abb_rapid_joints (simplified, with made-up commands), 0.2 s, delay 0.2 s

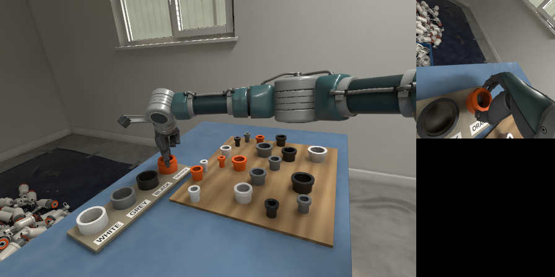R joints 73 45 -68 48 40 -75 70, 683 -498 56, -2 0 -100, 43 -90 -1, 53, tips 15 12 125, 24 81 125, 6 80 125, -10 42 56, -22 42 51. Torso joints 635. Base. Camera 376 124 406, 23 -89 -40, -97 -22 -9
MoveAbsJ [72.8,45.1,-68.3,48.3,40.2,-75.1,70.1], v10, fine, tool0;
g_MoveTo 53.3;
Set_thumb [15.4,12.2,124.6];
Set_index [23.8,80.7,125.3];
Set_middle [5.9,80.4,125.4];
Set_ring [-10.3,41.6,56.1];
Set_little [-22.1,42.1,50.7];
Set_torso [635.3];
Set_base [0.0,0.0,0.0];

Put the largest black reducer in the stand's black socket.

MoveAbsJ [72.6,45.1,-68.3,48.5,40.1,-75.1,70.3], v10, fine, tool0;
g_MoveTo 64.9;
Set_thumb [15.4,6.3,124.6];
Set_index [23.8,86.2,125.3];
Set_middle [5.9,86.0,125.4];
Set_ring [-10.3,40.1,60.6];
Set_little [-21.6,40.4,53.8];
Set_base [-0.2,0.0,0.0];
